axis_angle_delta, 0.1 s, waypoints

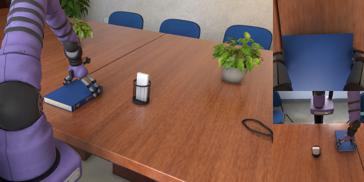R 590 249 774, 21 0 -98, -1 -100 0, 126, tips 18 -88 137, 18 88 138, -18 91 136, -18 -92 135. Camera -256 -461 1322, 80 39 -45, 46 -89 5

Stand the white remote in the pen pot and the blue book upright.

position: 0.1 -0.1 1.4; rotation: 0.73 0.68 0.05 0.1; thumb: 0.0 3.1 1.1; index: 0.0 -4.6 1.2; middle: 0.0 -4.0 1.3; ring: 0.0 4.1 1.4
